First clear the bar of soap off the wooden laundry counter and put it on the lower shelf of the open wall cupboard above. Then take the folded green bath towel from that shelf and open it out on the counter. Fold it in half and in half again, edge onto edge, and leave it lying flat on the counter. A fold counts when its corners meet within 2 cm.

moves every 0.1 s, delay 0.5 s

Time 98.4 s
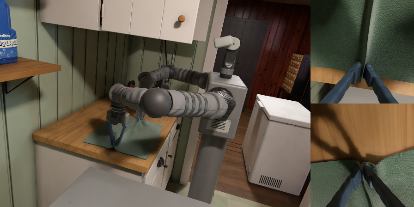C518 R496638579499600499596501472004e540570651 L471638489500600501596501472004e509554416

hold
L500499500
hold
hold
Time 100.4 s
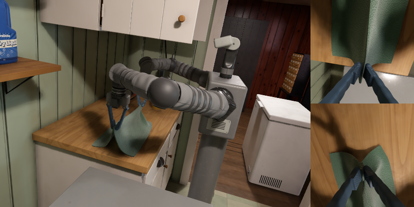C518 R495615576499600499596501472004e539556648 L470614485500600501596501472004e514545414

R496478485 L494477483
R496484489 L496484487
R497488492 L497488490
R498493495
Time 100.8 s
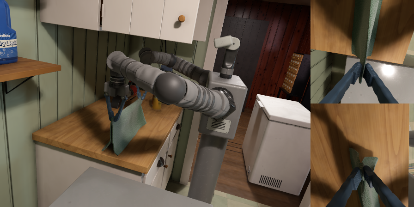C518 R494602570499600500596500473004e537548643 L468601478500600501596500472004e517540412

hold
hold
hold
hold
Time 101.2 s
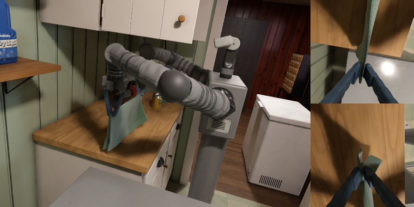C518 R492595565499600500596500472004e535543637 L466595473500600500596500472004e520538410

hold
hold
hold
hold
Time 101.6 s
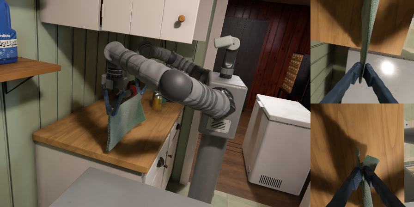C518 R492594564499600499596500472004e534542636 L466593472500600500596500472004e521537410

hold
hold
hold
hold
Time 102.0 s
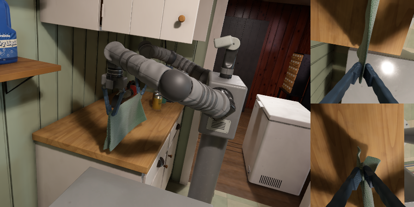C518 R492593564499600499596500472004e534542636 L466593472500600500596500472004e521537410

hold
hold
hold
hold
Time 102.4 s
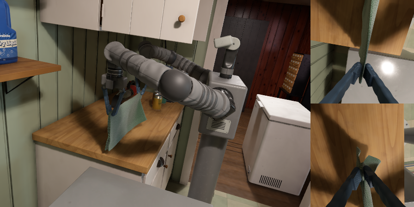C518 R492594564499600499596500472004e534542636 L466593472500600500596500472004e521537410

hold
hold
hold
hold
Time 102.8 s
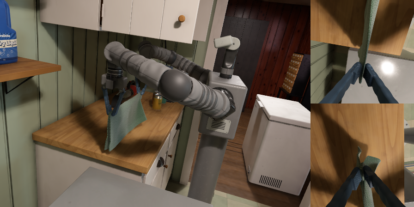C518 R492594564499600499596500472004e534542636 L466593472500600500596500472004e521537410

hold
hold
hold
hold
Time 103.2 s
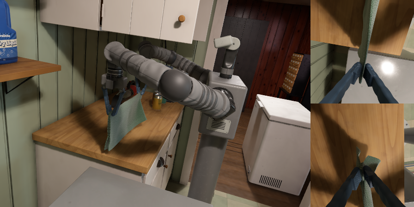C518 R492594564499600499596500472004e534542636 L466593472500600500596500472004e521537410

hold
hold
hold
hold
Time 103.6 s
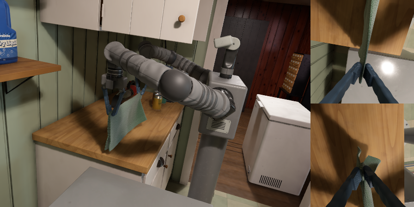C518 R492594564499600499596500472004e534542636 L466593472500600500596500472004e521537410

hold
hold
R504499499500500499500 L503499498
R508499497500500498500 L508499496499500499500
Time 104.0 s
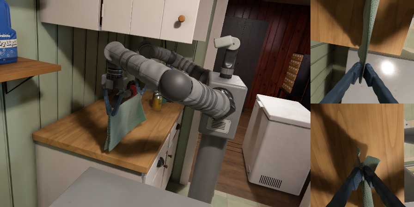C518 R492594564499600499596500472004e534542636 L466593472500600500596500472004e521537410

R516499494500500497500 L515499494499500498500
R523499491499500496500 L523499491499500496500
R532498488499500495500 L531499488498500494500
R539498486498500493500 L539499485498500493500
R547498483497500491500 L545499483497500491500
R551499481496500489500 L549499482496500489500e518501484
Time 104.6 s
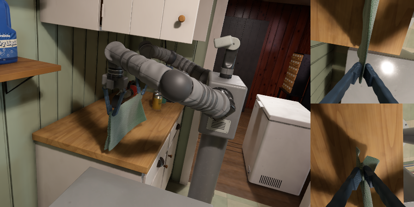C518 R494593564501600499596499472004e534542636 L468593472501600500596499472004e522537409

R550500482496501487500 L548500482496501487500
R545502484496501487500 L543502484496501487500
R534505487496501487500 L532506488496501487500
R522509491497501488500 L519509492496500488500
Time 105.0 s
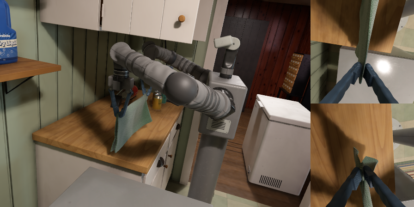C518 R503593561505600498596495472004e534542636 L476593469505600499596494472004e525538406

R507513497497501489500 L504513498496501489500
R494516502497501491500 L491516502497501491500
R479519507498500493500 L478520507497501493500
R468522511498500494500 L467522511498500495500
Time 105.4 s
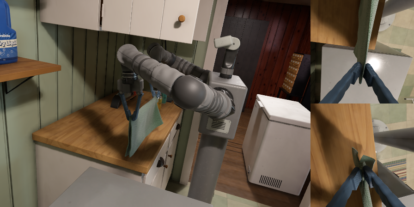C518 R519593555518598494594481472004e533547637 L492593463518598495594481472004e530539401

R460524513499500495500 L459524513498500496500
R456526515499500496500 L455525515499500496500
R454526516499500497500 L454525515499500496500
R454526516499500497500 L454526515499500497500
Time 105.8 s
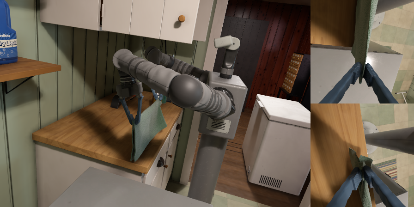C518 R519597555528596491591471472004e532551636 L491598463528595492591470472004e526538405

R454527516499500497500 L454527515499500497500
R455528516499500496500 L455528515498500496500
R456530516498500496500 L455530515498500496500
R457531515498501496500 L457531515498500495500
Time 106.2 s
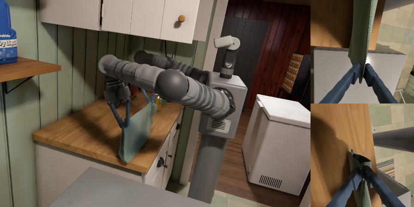C518 R508604558533594490590466473004e531553635 L480604467533594490590466472004e519538412

R458533515498501496500 L458532514498500496500
R460534514499500496500 L460533513498500496500
R462535513499500496500 L462534512498500496500
R465535512499500497500 L465535511
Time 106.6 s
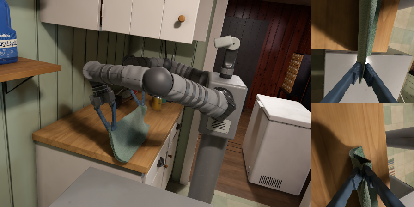C518 R495612562537592489588461473004e528555631 L466612471537592489588461473004e508539424

R467535511499500497500 L468534511499500497500
R470533511 L470533510e485539549
R473530510 L474530509499501498500
R477527508500500499500 L477527507
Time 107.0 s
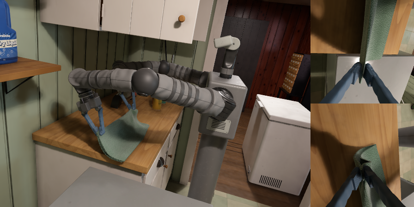C518 R481623566542590487586456474004e523560620 L452623475543589487586455474004e496547444

R481522507 L481522506
R485518505 L485517504
R489513504 L489513504
R492509503 L493509503
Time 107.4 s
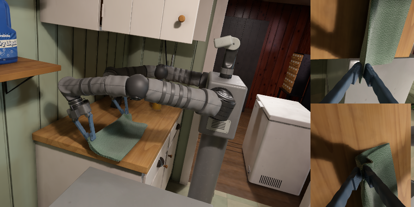C518 R472632569545588486584453474004e520564611 L444632478545588487584453474004e491554456

hold
hold
L499501500
hold
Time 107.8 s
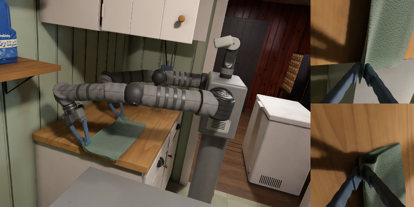C518 R466639571546588485584452474004e518572595 L438639479546588486584452474004e488568472

R500501500
Re500498504
hold
hold
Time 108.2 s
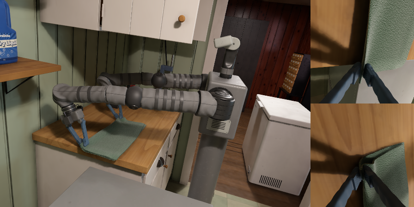C518 R465640571546588486584452474004e518574589 L437640480546588486584452474004e489572477

hold
hold
R500500500500500500532 L500500500500500500532
hold
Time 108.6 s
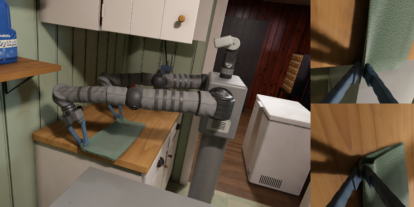C518 R465641571546588486584452474004e518575588 L436640480546588486584452474004e489573479

hold
hold
hold
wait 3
R500500500
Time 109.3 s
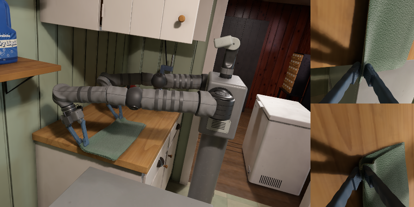C518 R465641571546588486584452474004e518575588 L436640480546588486584452474014e489573479

R500499500 L500498500
R499497501 L499496500
R495495502501500503500e500492512 L495495501501500503500e499489487
R490494504502500506500 L490494503502500506500
